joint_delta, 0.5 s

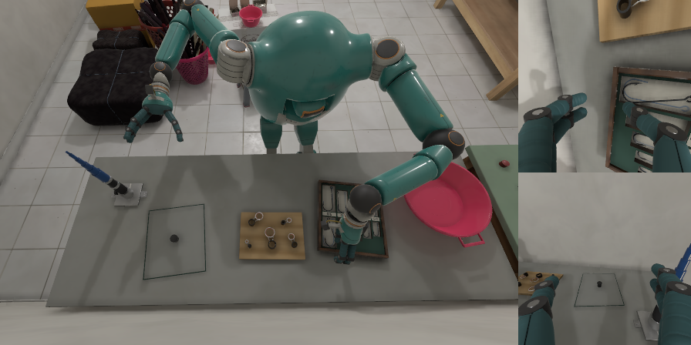R joints -56 27 65 144 156 -14 8, 266 -501 985, 99 -6 -14, -4 -99 12, 126, tips 0 -75 146, 12 74 147, -12 74 147. L joints 104 43 -67 90 64 -80 58, 623 32 805, 37 -9 -92, -90 19 -38, 50, tips 0 34 146, 12 -33 146, -12 -33 147. Torso joints 357. Base. Camera 700 -221 1567, -43 4 -90, 10 99 -1

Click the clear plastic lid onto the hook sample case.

R499499503500502499501500i500500500m500500500 L497524501573499478545501t500500500i500500500m500500500 T499
